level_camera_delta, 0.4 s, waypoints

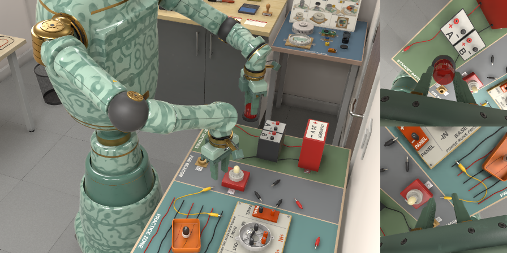R 89 931 982, 3 100 2, -71 3 -70, 33. L 204 870 1231, 0 100 1, 29 1 -96, 40. Base. Camera 1046, 0 61 79, 100 0 0

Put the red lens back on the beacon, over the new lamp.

R440493427500500501500 L471517408499500500495 B500500500
